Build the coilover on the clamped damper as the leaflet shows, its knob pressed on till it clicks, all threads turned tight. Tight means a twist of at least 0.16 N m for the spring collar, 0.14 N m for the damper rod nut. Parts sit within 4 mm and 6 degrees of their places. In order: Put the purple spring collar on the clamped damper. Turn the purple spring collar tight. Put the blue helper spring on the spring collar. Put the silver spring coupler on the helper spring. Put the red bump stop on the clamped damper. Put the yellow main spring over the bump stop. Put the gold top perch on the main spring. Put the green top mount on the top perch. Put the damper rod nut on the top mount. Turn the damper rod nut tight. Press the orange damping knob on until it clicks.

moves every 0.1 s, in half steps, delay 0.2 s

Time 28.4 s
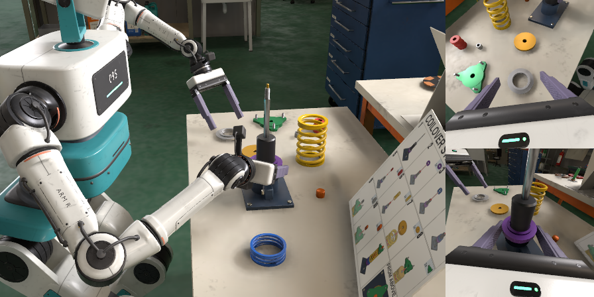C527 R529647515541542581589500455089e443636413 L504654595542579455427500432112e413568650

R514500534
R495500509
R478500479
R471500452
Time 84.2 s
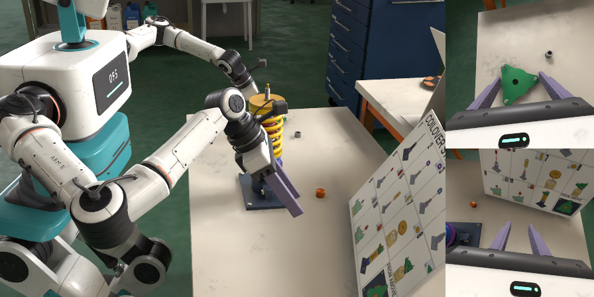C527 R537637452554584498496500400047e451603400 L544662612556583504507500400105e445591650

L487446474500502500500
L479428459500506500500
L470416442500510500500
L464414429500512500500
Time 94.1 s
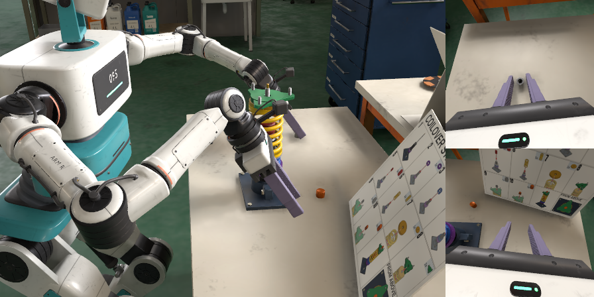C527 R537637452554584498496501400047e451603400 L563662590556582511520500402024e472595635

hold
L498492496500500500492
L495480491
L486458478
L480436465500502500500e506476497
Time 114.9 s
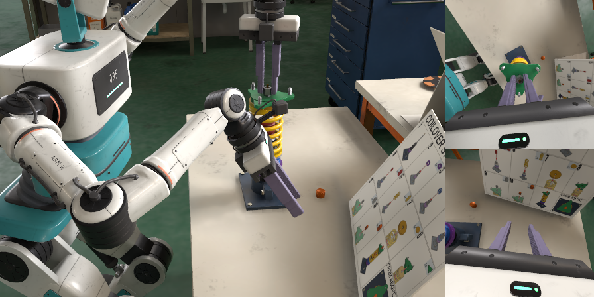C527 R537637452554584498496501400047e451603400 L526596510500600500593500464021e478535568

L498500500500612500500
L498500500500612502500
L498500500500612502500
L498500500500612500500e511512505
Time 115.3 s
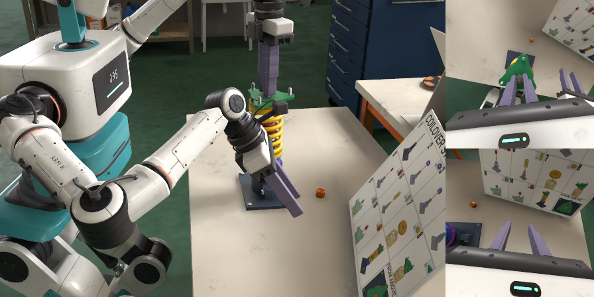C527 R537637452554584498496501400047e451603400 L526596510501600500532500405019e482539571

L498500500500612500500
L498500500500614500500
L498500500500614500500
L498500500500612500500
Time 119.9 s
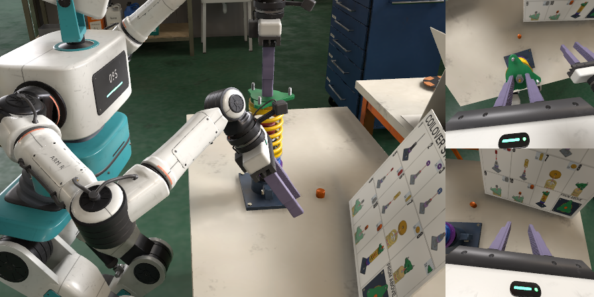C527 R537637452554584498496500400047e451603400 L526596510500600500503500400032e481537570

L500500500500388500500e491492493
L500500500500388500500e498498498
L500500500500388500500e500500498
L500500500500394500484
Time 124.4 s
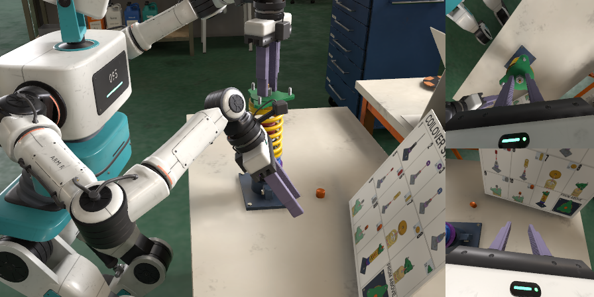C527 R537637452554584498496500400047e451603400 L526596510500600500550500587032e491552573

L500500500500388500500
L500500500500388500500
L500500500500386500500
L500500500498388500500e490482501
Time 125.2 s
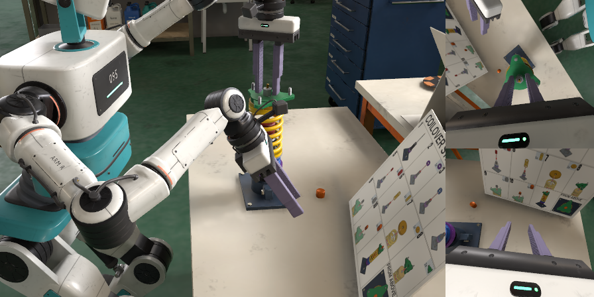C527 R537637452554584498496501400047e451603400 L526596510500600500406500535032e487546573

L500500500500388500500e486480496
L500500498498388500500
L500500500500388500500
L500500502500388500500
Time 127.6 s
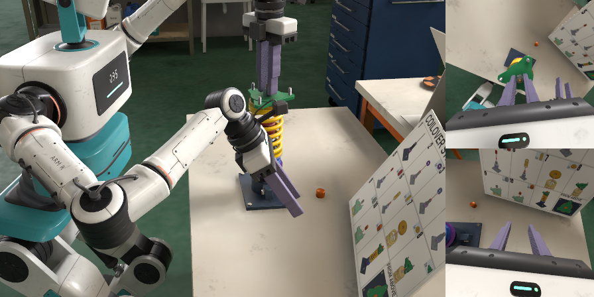C527 R537637452554584498496501400047e451603400 L526595510501600500552500415021e482539570

L498500500500612500500
L498502500500612500500
L498502502500614502500
L498502502500614502500
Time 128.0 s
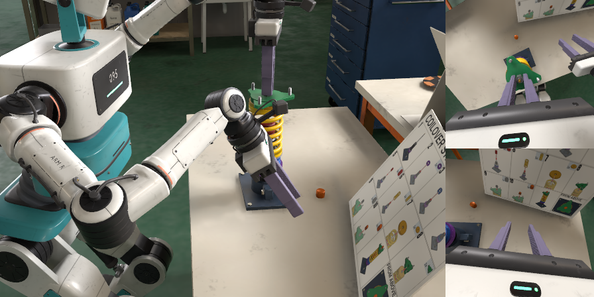C527 R537637452554584498496501400047e451603400 L526595510501600500469500405021e485542572

L498502502500612502500
L498502502500612500500e508512503
L498502502500612500500
L498502502502612500500
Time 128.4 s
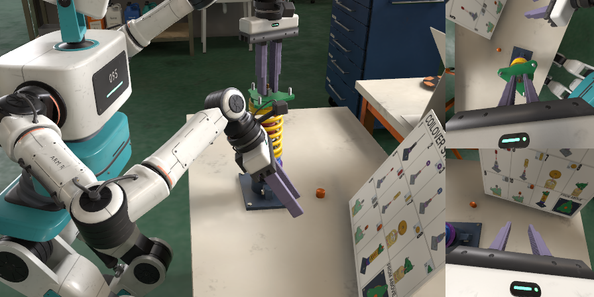C527 R537637452554584498496501400047e451603400 L526596510500600500407500463021e488546573

L498502502502612500500
L498502502502612500500
L498502502500612502500
L498502502500612502500e504508498
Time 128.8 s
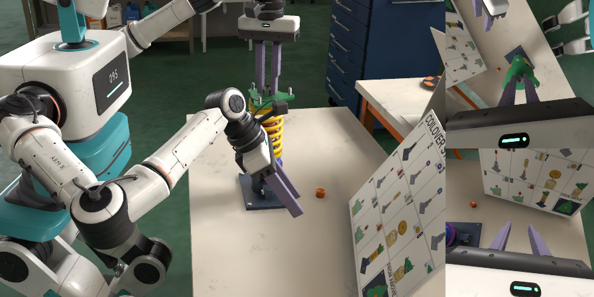C527 R537637452554584498496501400047e451603400 L526596510501600500412501547021e489549573

L500502502502612500504e498496498
L500502502502612500500e498496498
L500502502500612500500
L500502500500614500500
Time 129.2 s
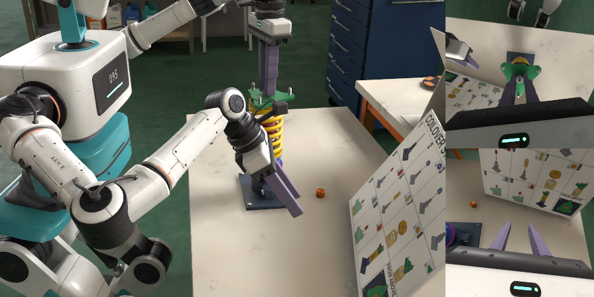C527 R537637452554584498496501400047e451603400 L526596510500600500479500598021e490551573

L500502500502608500510
L500502500500582500500
L500500500500552500500
L500498502500524500500
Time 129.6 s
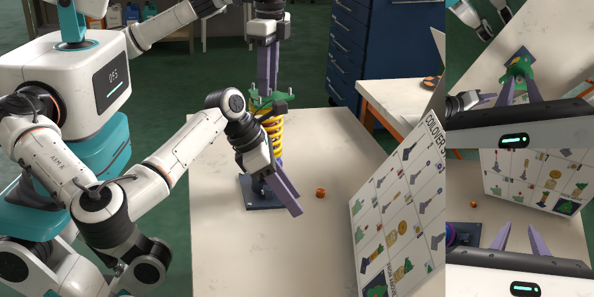C527 R537637452554584498496500400047e451603400 L526596510500600500560500580031e491553572

hold
L500500500
hold
L500500500500492500500
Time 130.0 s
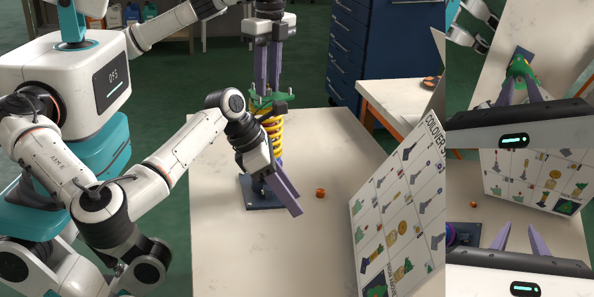C527 R537637452554584498496501400047e451603400 L526596510500600500577500563031e492554572

L500500500500452500500e494488499
L500500500500410500500
L500498500500394500500
L500500500500390500500
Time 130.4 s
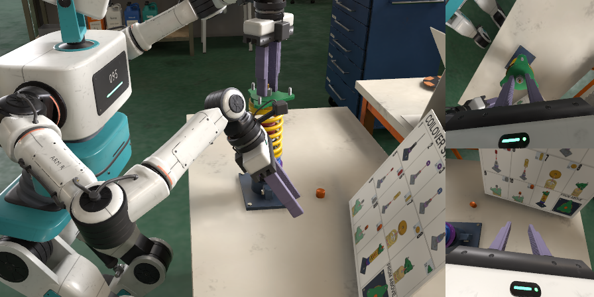C527 R537637452554584498496500400047e451603400 L526596510500600500559500581031e491553572

L500500500500390500500
L500500500500390500500
L500500498500390500500e490482499
L500500498500390500500
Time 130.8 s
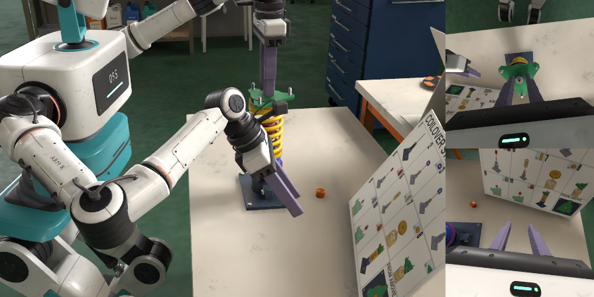C527 R537637452554584498496501400047e451603400 L526596510500600500478500598031e490551573

L500500500500390500500
L500500500500390500500
L500500500500390500500
L500500500498390500500e488482501
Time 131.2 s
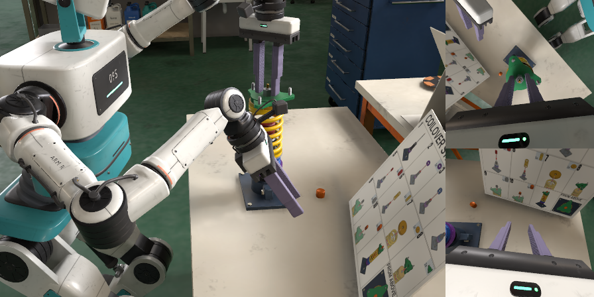C527 R537637452554584498496500400047e451603400 L526596510500600500412500548031e488547572

L500500500498390500500
L498500500500390500500
L500500500500390500500
L500500500500390500500
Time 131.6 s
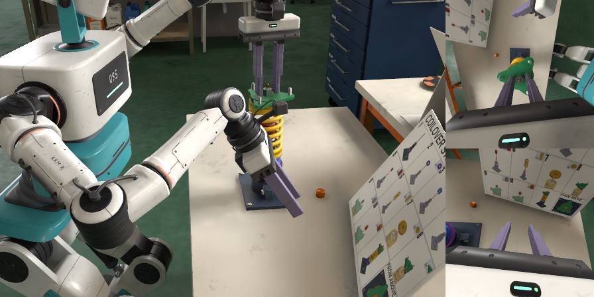C527 R536637452554584498496500400047e451603400 L526596510500600500406500465031e486544572

L500498500500390500500e485480494
L500500500500390500500
L500500500500390500500
L500500500500390500500
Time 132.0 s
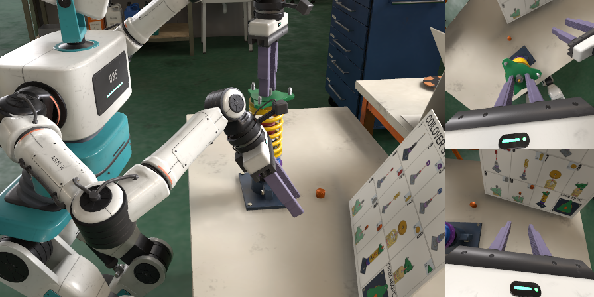C527 R537636452554584498496501400047e451603400 L526596510500600500465500406031e483540571

L500498500500390500500
L500500500500390500500e481480488
L500500502500390500500
L500500500500394500500
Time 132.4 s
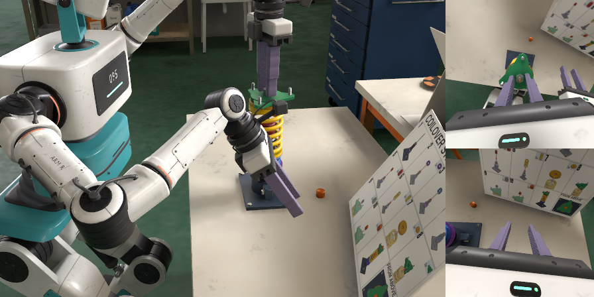C527 R537637452554584498496500400047e451603400 L526596510500600500547500412031e480537570

L500500500500420500500e500500496
L500500500500450500469
L500500500500476500500
L500500500
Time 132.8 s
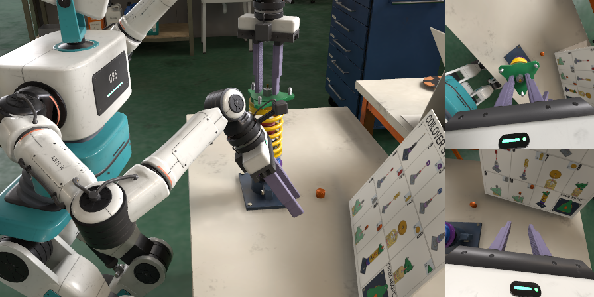C527 R536637452554584498496501400047e451603400 L526596510500600500593500462031e477534568

hold
L498500502500500502500
hold
L500500502502508502500
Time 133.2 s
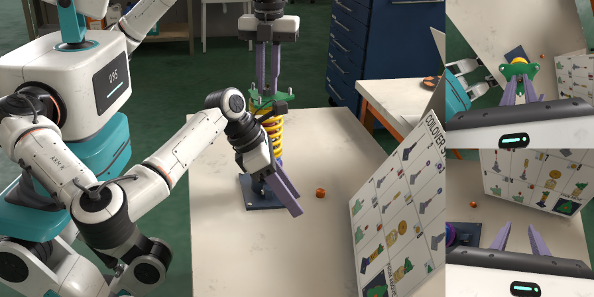C527 R537637452554584498496501400047e451603400 L526596510501600500595499469018e477534568

L498500502502546500500
L498500502500586500500
L498500502500602500500
L500500502500606500500
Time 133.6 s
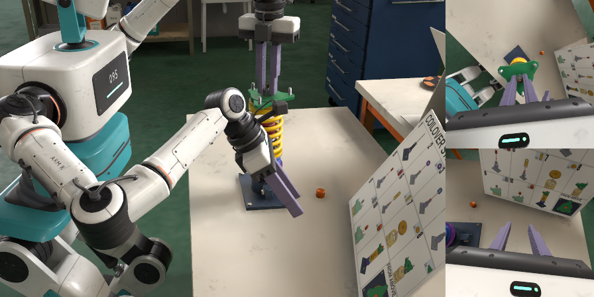C527 R537637452554584498496501400047e451603400 L526596510500600500585500447018e478535568

L500500502500608500500
L500500502500608500500e513512506
L500500500500606500500
L500500500500604500500
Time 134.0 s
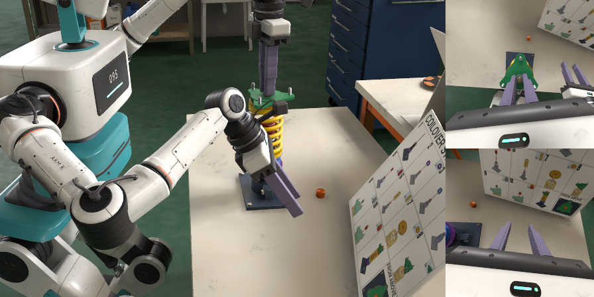C527 R537637452554584498496501400047e451603400 L526596510500600500519500402018e482539571

L500500500500606500500
L500500500500606500500
L500500500500606500500
L500500500500602500500
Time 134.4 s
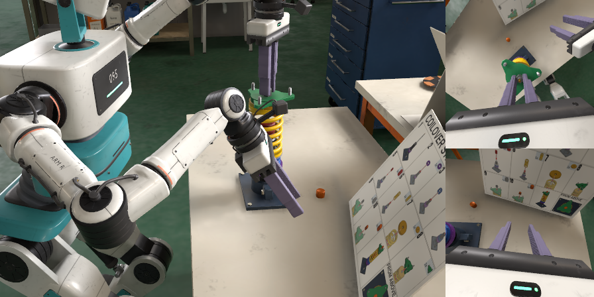C527 R537637452554584498496501400047e451603400 L526596510500600500441500419018e485542572

L498500500500578500500e504506500
L498500500500550500500
L498500500500524500500
hold
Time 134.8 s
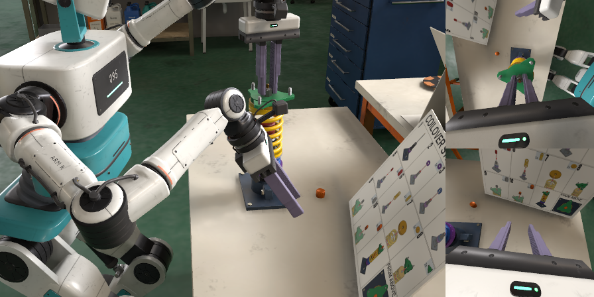C527 R537637452554584498496501400047e451603400 L526596510500600500404500473018e487545572

hold
L498500500500534500500
L498500500500570500500
L498500500500580500500
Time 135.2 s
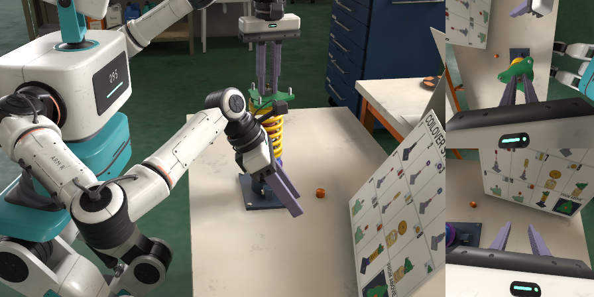C527 R537637452554584498496501400047e451603400 L526596510500600500401500483018e487546573

L498500500500580500500
L498500500500580500500
L498500500500580500500
L498500500500580500500e502504500
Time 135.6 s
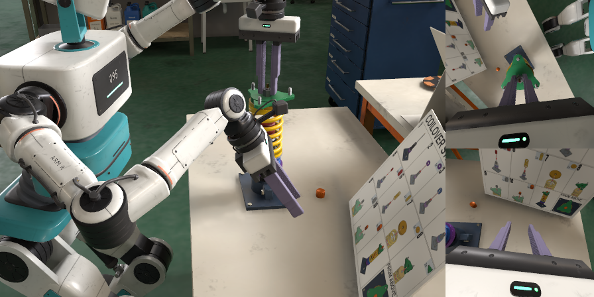C527 R537637452554584498496501400047e451603400 L526596510500600500410500543018e489548573

L498500500500580500500
L498500500500580500500
L498500500500580500500
L498500500500582500500
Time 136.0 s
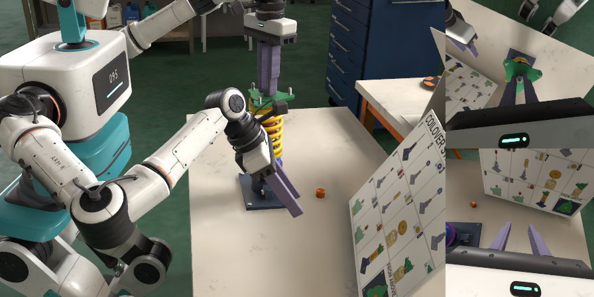C527 R537637452554584498496501400047e451603400 L526596510500600500451500587018e490550572

L498498500500582500500e502502500
L498498500500580500500e496490502
L498498500500580500500
L498498502500582500500
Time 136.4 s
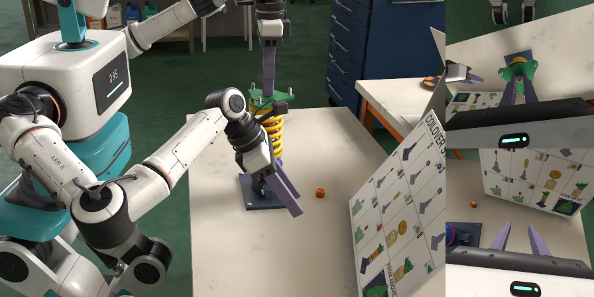C527 R537637452554584498496501400047e451603400 L526596510500600500511500599018e491552572

L498498502500580500500
L498498502500564500500
L498498502500546500500
L498498502500526500500
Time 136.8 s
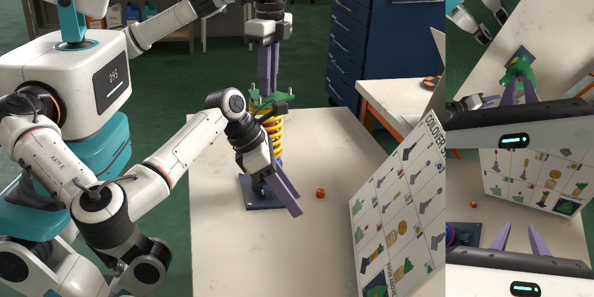C527 R537637452554584498496501400047e451603400 L526596510500600500564500576018e491552572

hold
hold
L498498502500500500513
hold
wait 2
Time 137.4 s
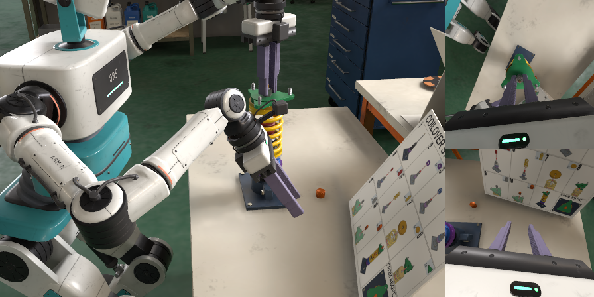C527 R537637452554584498496501400047e451603400 L526596510500600500576500566018e491553573

L500500500500500500500
hold
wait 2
L500500500500456500500e494490499
L500500500500414500500
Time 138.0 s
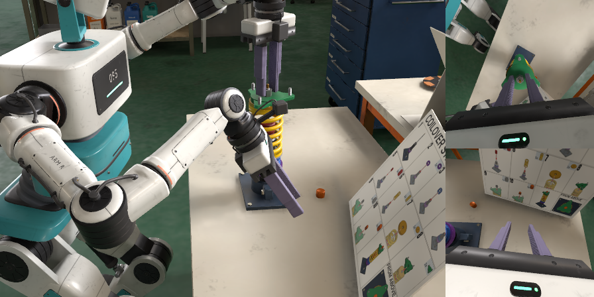C527 R537637452554584498496501400047e451603400 L526596510500600500576500565031e491553573

L500498500500400500500
L500500500500400500500
L500500500500400500500
L500500500500398500500e492484501
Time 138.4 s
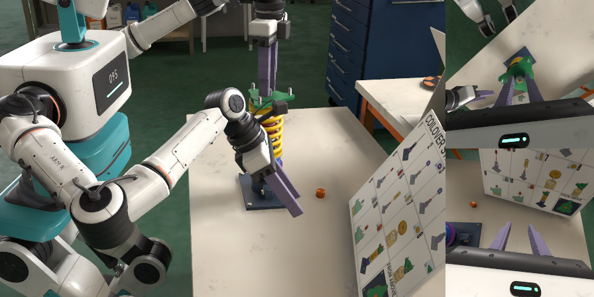C527 R537637452554584498496501400047e451603400 L526596510500600500533500594031e490551573

L500500500500398500500
L500500500500400500500
L500500500498400500500
L500498500498404500500
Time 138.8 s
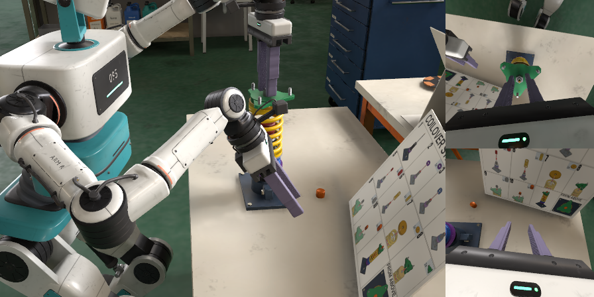C527 R537636452554584498496501400047e451603400 L526596510500600501457500590031e489548572

L500500500500426500500e490486497
L500500498500450500469
L500500500500474500500
hold
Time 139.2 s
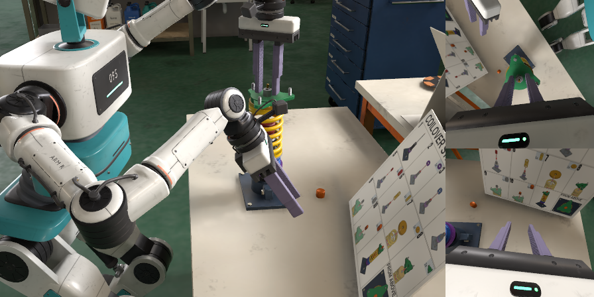C527 R537637452554584498496500400047e451603400 L526596510500600500409500542031e487545572

L500500500
hold
hold
L498500500500504500500
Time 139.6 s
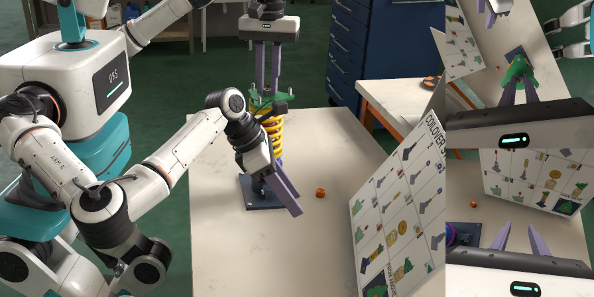C527 R537637452554584498496501400047e451603400 L526596510500600500405500531018e487545572

L498500500500524500500
L498500500500542502500
L498500500500532502500
hold
